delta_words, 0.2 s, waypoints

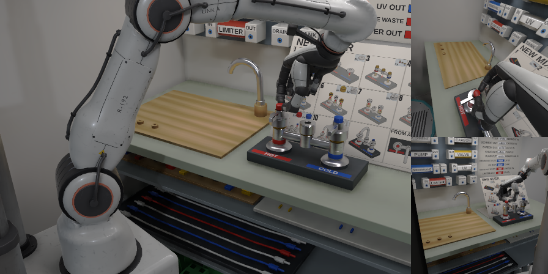R 176 449 1078, -32 94 -8, -12 4 99, 7, tips 24 46 155, 26 84 157, 9 63 96, -14 59 85, -30 57 77. Base. Camera 587, -2 43 90, 100 4 0

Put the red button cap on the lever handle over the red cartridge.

R right 0 tipaway 1 open 8t500494500i499506500m500499504r500499504l500498503 B500500500
